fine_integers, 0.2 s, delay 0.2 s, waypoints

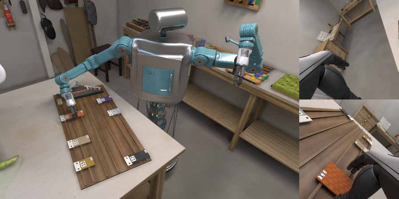R 363 -496 44, -1 0 -100, 74 67 0, 69, tips 15 4 125, 21 89 126, 4 89 126. L 314 411 450, 0 0 -100, -100 0 0, 96, tips 15 12 123, 21 -106 124, 4 -106 125. Base. Camera 1277 176 937, -79 -15 -59, -23 97 5
36259,-49566,4367,-12756,-28661,49,6947,1521,422,12472,2135,8870,12556,419,8868,12578,31448,41121,45019,22193,-22192,22,9600,1513,1198,12310,2121,-10566,12424,411,-10620,12530,0,0,0

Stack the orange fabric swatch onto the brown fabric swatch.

36251,-49581,3815,-12906,-28554,-6,6437,1521,722,12472,2135,8470,12556,419,8368,12578,31520,41121,45018,22215,-22212,-4,9600,1513,1198,12310,2121,-10566,12424,411,-10620,12530,5,7,2
